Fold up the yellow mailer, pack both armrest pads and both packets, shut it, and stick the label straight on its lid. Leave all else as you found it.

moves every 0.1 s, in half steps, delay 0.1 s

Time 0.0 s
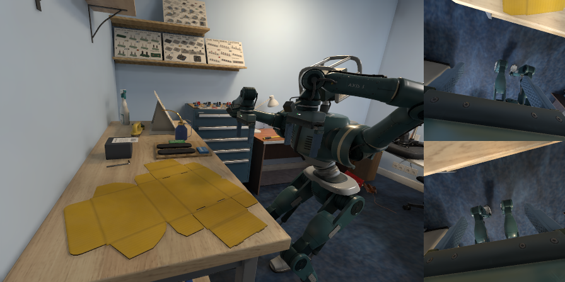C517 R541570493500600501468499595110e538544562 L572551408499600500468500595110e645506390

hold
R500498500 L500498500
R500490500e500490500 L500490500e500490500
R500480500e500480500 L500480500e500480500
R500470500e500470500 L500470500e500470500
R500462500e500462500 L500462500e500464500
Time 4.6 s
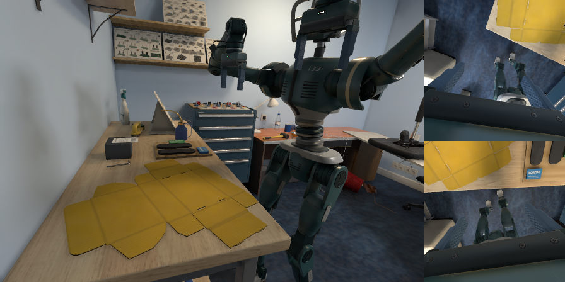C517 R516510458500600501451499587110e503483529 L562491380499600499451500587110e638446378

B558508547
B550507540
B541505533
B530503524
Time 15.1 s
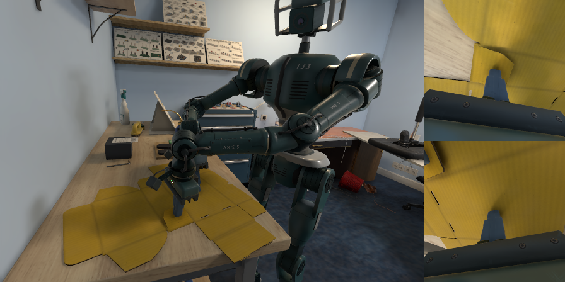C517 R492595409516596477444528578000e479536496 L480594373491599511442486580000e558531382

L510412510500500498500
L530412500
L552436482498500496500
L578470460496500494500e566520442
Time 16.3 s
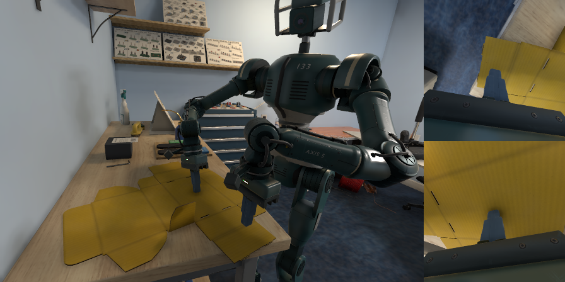C517 R492595409516596477444528578000e479536496 L527582350498600502441498581000e599540357

L538580468
L514568486
L500544496500500498500
L496522500
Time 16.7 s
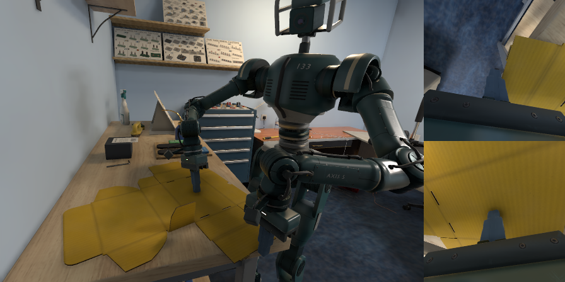C517 R492595409516596477444528578000e479536496 L535596344499600500441499581000e609544357

hold
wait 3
L496504496
L496506494
L496506496
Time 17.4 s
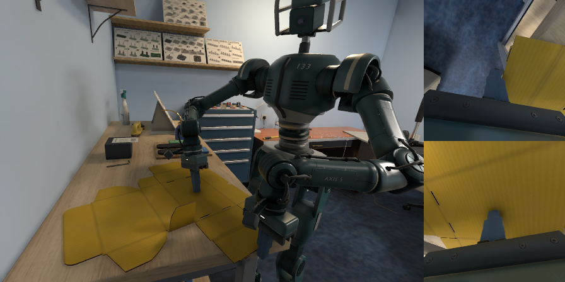C517 R492595409516596477444528578000e479536496 L535597344500600500441500581000e608544357

L496504498
hold
hold
L492504504
L488502510
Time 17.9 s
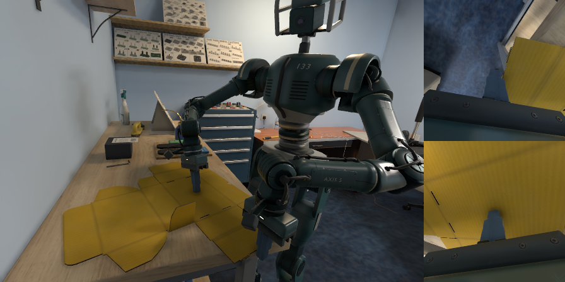C517 R492595409516596477444528578000e479536496 L534597344500600500441500581000e608544357

L490500510
L492494506
L492482506
L490468508
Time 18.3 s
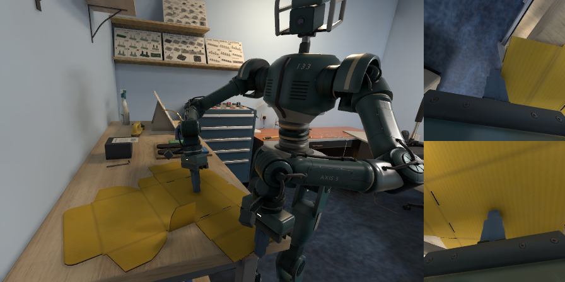C517 R492595409516596477444528578000e479536496 L533597345500600499441501581000e607544358

L488458514
L482452520
L476454530
L470458540
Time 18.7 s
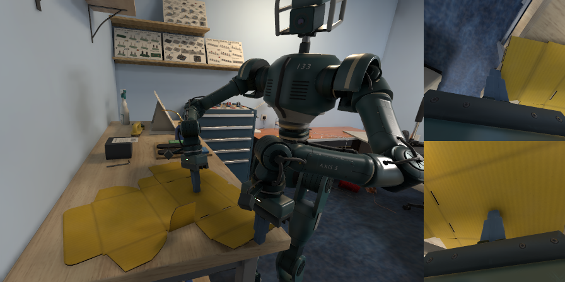C517 R492595409516596477444528578000e479536496 L532588347500600499441501581000e605542356

L466468544
L466480544
L472494534
L482496522e486494500
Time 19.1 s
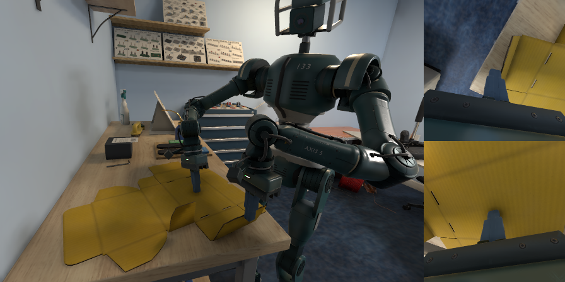C517 R492595409516596477444528578000e479536496 L526579355500600500441500581000e599541357

L498476512e500474482
L514456510e514458468
L544470532500500500500e542456462
L570502560e564464466
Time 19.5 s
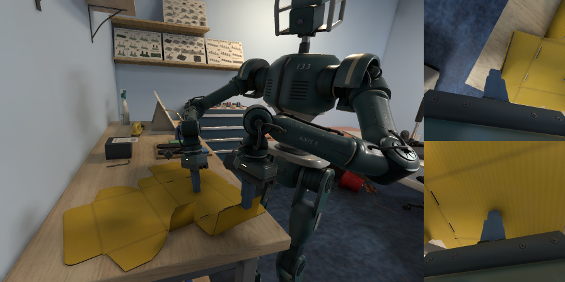C517 R492595409516596477444528578000e479536496 L526573359499600500441500581000e598537354

L578540570502500498500e568492484
L568568562e558518502
L544596544
L520606524
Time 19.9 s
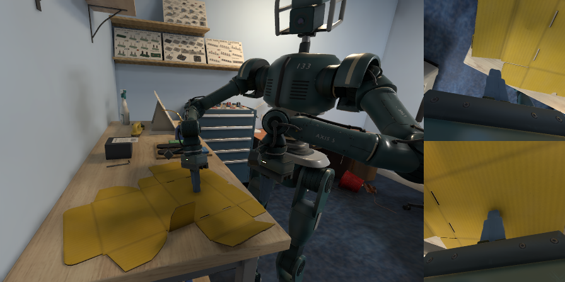C517 R492595409516596477444528578000e479536496 L541580373499600499441500581000e611534350

L504582512
L496546506
L490520508
L486506512
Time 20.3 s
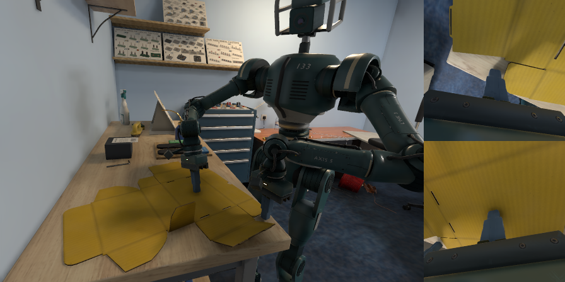C517 R492595409516596477444528578000e479536496 L544596377500600500441500581000e615541354

L484504516
L490498510
L492484506508500504500
L490468508514500510500
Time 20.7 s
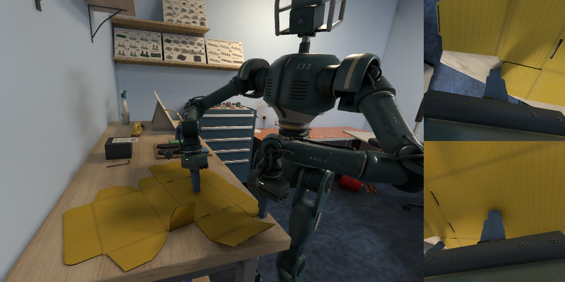C517 R492595409516596477444528578000e479536496 L542596379500600499441501581000e612541355

L486460516520502516500
L480456522524502516500
L472456536522500514500
L462462550518500512500
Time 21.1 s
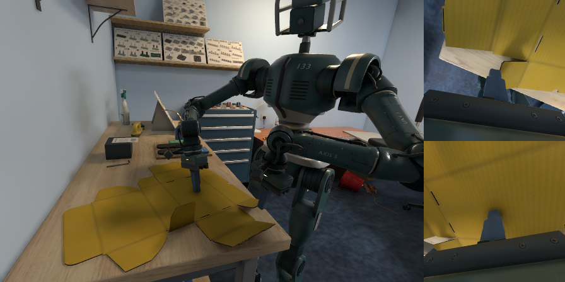C517 R492595409516596477444527578000e479536496 L541588381492599511442486580000e616539353

L452476562512502508500
L448496566
L452510560498500500500
L458526554496500496500
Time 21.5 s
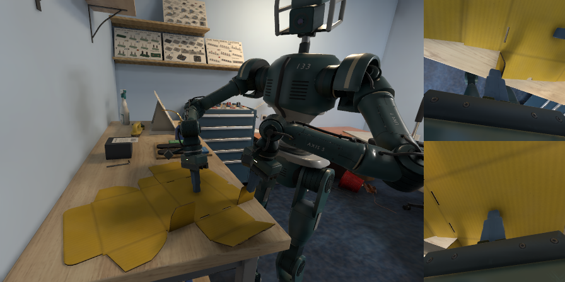C517 R492595409516596477444528578000e479536496 L532582393486597519443476579000e608542356

L466542540494500494500e450516526
L474550526492500496500e464514522
L486546512492500496500e480512518
L494538504494500494500
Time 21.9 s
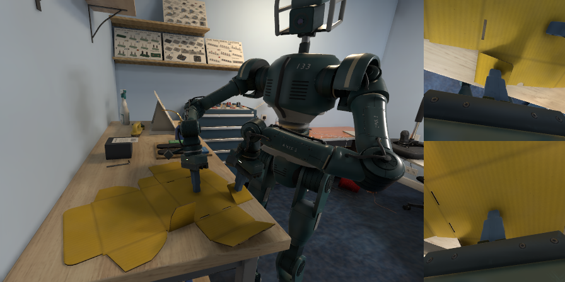C517 R492595409516596477444528578000e479536496 L525590403489598514443482580000e597546361

L496522502
L494500500
L492454496502500502500
R502524504 L488414488506500504500
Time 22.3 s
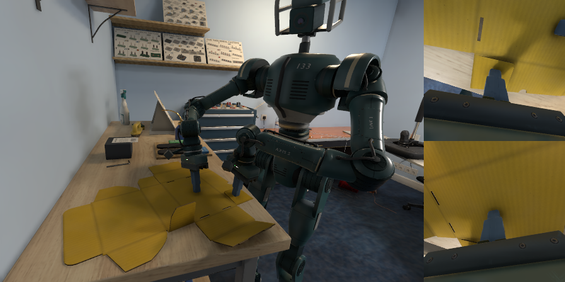C517 R492595409516596477444528578000e479536496 L524594404492599511442486580000e594547363

R490494526502500500500 L474418480508500504500
R474458554504500502500 L454450474510500506500
R454440582508500506500 L434482474510500508500
R446446596512500508500 L426510474510500508500
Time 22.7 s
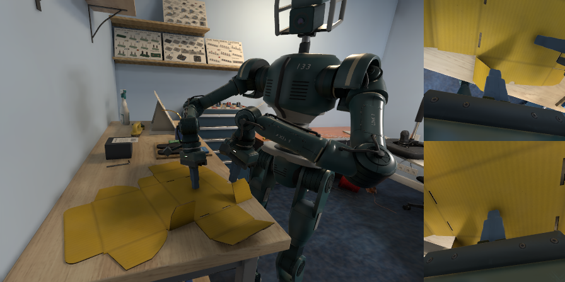C517 R490592414515597479444526578000e477534501 L518579400488598516443480579000e591542361

R456468604514500508500 L428532486508500506500
R470484610514500510500 L436548504506500504500
R488502618514498510500e502468588 L446556522
R502512624516498510500 L454560530
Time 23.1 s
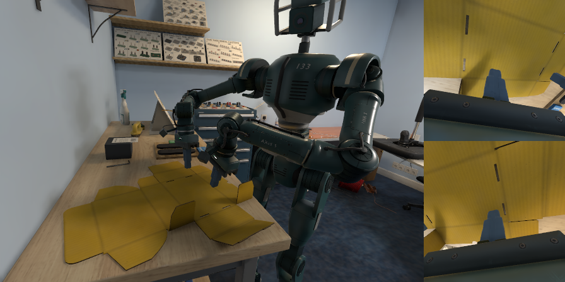C517 R481584436509599487442515580000e474527518 L503584397484596523444472578000e583542365

R508518624516500512500 L468556524
R508518614516500510500 L480548516
R506512572510500506500 L492538508
L498530502
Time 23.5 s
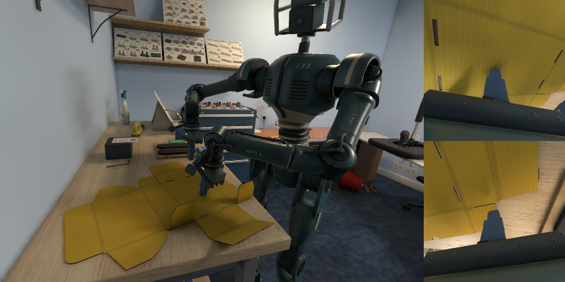C517 R482587462501600498441502581000e478521537 L496595402484596523444472578000e577545372

L500530500
hold
hold
hold
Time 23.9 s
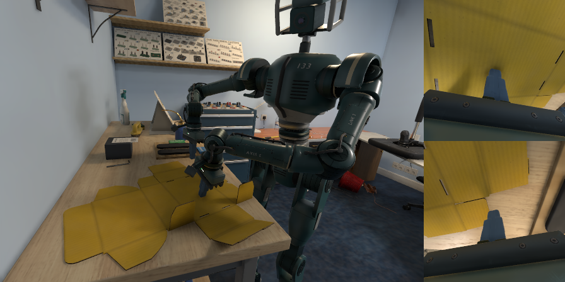C517 R482587465500600500441500581000e478520539 L496595403483596523444472578000e577545373

hold
hold
R494502498
R494504498
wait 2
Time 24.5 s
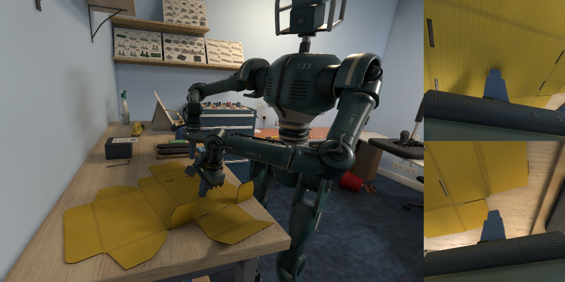C517 R482587465500600500441500581000e478520539 L496595403483596523444472578000e577545373

hold
R496532506 L500532500
R496558512 L500534500
R498552508
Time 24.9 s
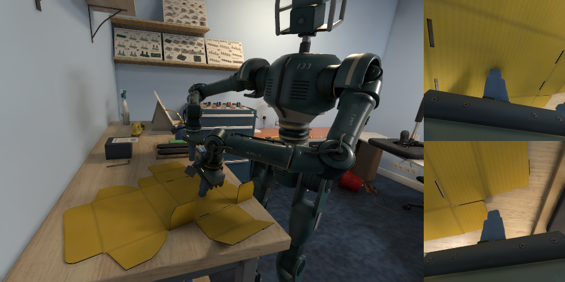C517 R482592466500600500441500581000e479521539 L496595403483596523444472578000e577545373

R500528498
R504512488
R508510482
R512508478
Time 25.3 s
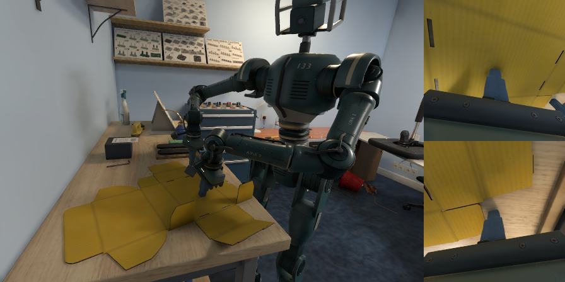C517 R482596467499600501441499581000e479523539 L496596403483596522444472578000e577545373

R512502480
R508488486492500494500
R504472488486500488500
R510460480480500484500
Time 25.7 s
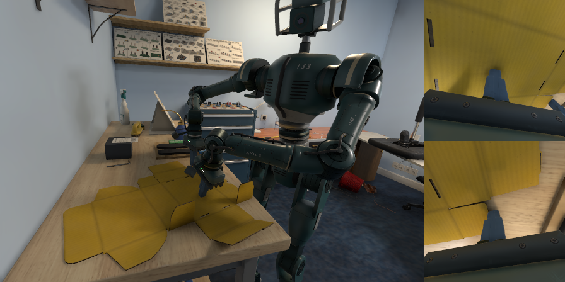C517 R484594465501600498441503581000e479524538 L496596403483596523444472578000e577545373

R516456472478500484500
R526456460478498484500
R534460446480498486500
R546474432e486514464
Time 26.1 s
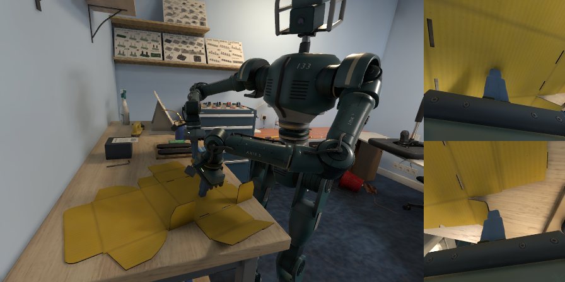C517 R487584460511598484443519580000e480519543 L496596403483596522444472578000e577545373

R552498424e480528438
R546522428502500500500
R538528440504500502500 L500534500
R528542454506500504500
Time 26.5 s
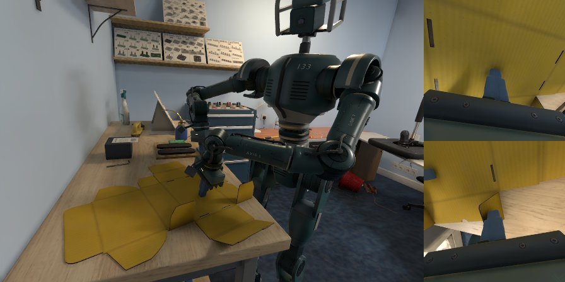C517 R497584446513598482443522579000e476524531 L496596403483596523444472578000e577546372

R520550468508500504500
R508548484508500504500
R502538494506500504500
R498520496504500504500
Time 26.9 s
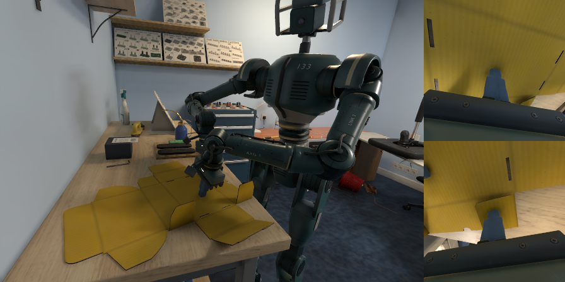C517 R501593440509599487442516580000e477532520 L496596403483596523444472578000e577545373

R498500494
R494458488
R486412482
R466408496
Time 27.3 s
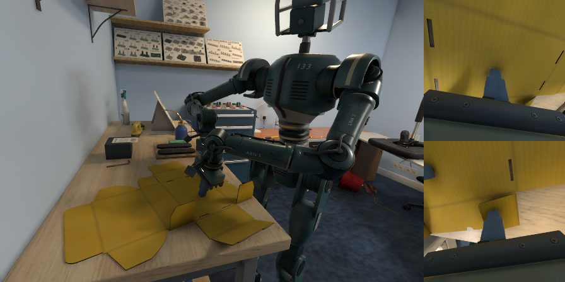C517 R501587439507599489442514580000e476532517 L496596403483596523444472578000e577545373

R446434514504500500500
R418468536506500502500
R398494550506500504500e498464552
R390508558508500504500e502468556
